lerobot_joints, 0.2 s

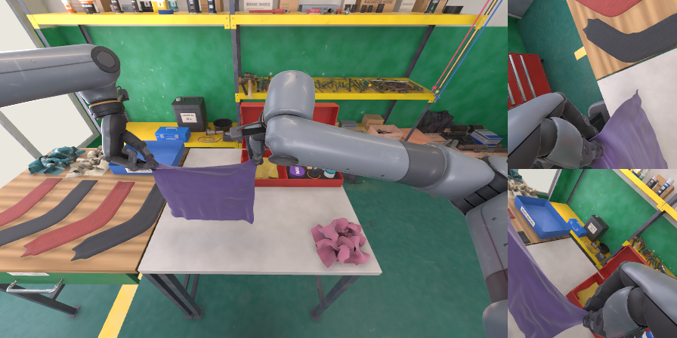R joints 71 52 -54 128 58 -87 66, 516 -5 1147, 0 0 -100, 94 33 0, 0, tips 17 45 123, 24 53 126, 6 42 122, -14 43 56. L joints 106 84 -99 98 135 -98 143, 508 266 1141, -7 -74 -66, 52 -59 61, 0, tips 19 -46 123, 24 -55 126, 6 -40 120, -14 -43 57. Torso joints 699. Base. Head 0 42. Camera 134 0 1461, 74 0 -67, 0 -100 0
{"right_j1.pos": 70.7, "right_j2.pos": 52.3, "right_j3.pos": -53.7, "right_j4.pos": 127.6, "right_j5.pos": 58.4, "right_j6.pos": -87.2, "right_j7.pos": 65.9, "right_grip.pos": 0, "right_thumb_x.pos": 16.7, "right_thumb_y.pos": 45.1, "right_thumb_z.pos": 122.6, "right_index_x.pos": 24.0, "right_index_y.pos": 53.0, "right_index_z.pos": 125.7, "right_middle_x.pos": 5.6, "right_middle_y.pos": 42.3, "right_middle_z.pos": 121.8, "right_ring_x.pos": -13.6, "right_ring_y.pos": 43.3, "right_ring_z.pos": 56.1, "left_j1.pos": 106.4, "left_j2.pos": 83.7, "left_j3.pos": -98.8, "left_j4.pos": 97.7, "left_j5.pos": 135.4, "left_j6.pos": -97.7, "left_j7.pos": 143.2, "left_grip.pos": 0, "left_thumb_x.pos": 18.9, "left_thumb_y.pos": -45.5, "left_thumb_z.pos": 122.8, "left_index_x.pos": 24.2, "left_index_y.pos": -55.5, "left_index_z.pos": 126.3, "left_middle_x.pos": 5.6, "left_middle_y.pos": -39.6, "left_middle_z.pos": 120.1, "left_ring_x.pos": -13.5, "left_ring_y.pos": -42.5, "left_ring_z.pos": 56.6, "t1.pos": 699.2, "forward.pos": 0.0, "left.pos": 0.0, "turn_left.pos": 0.0, "pan.pos": 0.1, "tilt.pos": 42.1}

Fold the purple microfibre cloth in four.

{"right_j1.pos": 70.7, "right_j2.pos": 52.3, "right_j3.pos": -53.7, "right_j4.pos": 127.6, "right_j5.pos": 58.4, "right_j6.pos": -87.3, "right_j7.pos": 65.8, "right_grip.pos": 0, "right_thumb_x.pos": 21.9, "right_thumb_y.pos": 76.5, "right_thumb_z.pos": 104.8, "right_index_x.pos": 21.9, "right_index_y.pos": 29.5, "right_index_z.pos": 114.6, "right_middle_x.pos": 5.6, "right_middle_y.pos": 31.2, "right_middle_z.pos": 114.0, "right_ring_x.pos": -13.4, "right_ring_y.pos": 43.4, "right_ring_z.pos": 56.1, "left_j1.pos": 106.4, "left_j2.pos": 83.7, "left_j3.pos": -98.8, "left_j4.pos": 97.7, "left_j5.pos": 135.4, "left_j6.pos": -97.8, "left_j7.pos": 143.2, "left_grip.pos": 0, "left_thumb_x.pos": 21.9, "left_thumb_y.pos": -77.5, "left_thumb_z.pos": 104.6, "left_index_x.pos": 22.0, "left_index_y.pos": -29.8, "left_index_z.pos": 114.6, "left_middle_x.pos": 5.6, "left_middle_y.pos": -30.9, "left_middle_z.pos": 114.0, "left_ring_x.pos": -13.4, "left_ring_y.pos": -42.1, "left_ring_z.pos": 56.9, "t1.pos": 699.2, "forward.pos": -0.1, "left.pos": 0.0, "turn_left.pos": 0.0, "pan.pos": 0.0, "tilt.pos": 42.0}
